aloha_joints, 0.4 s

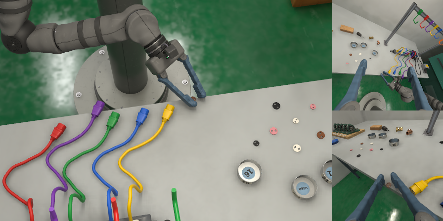R joints 23 15 -68 114 9 -78 -111, 469 109 21, 73 42 -54, 51 -86 2, 20. L joints 14 72 26 142 -114 92 20, 418 280 392, 67 -46 -59, -27 -88 38, 124. Camera 973 -122 1154, -39 12 -91, 27 96 0
[0.237, 1.263, 0.448, 2.476, -1.990, 1.601, 0.343, 1.00, 0.397, 0.259, -1.194, 1.985, 0.156, -1.361, -1.939, 0.16]

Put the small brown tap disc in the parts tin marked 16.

[0.238, 1.264, 0.448, 2.477, -1.990, 1.601, 0.344, 1.00, 0.534, 0.387, -1.287, 2.005, 0.279, -1.148, -2.167, 0.16]
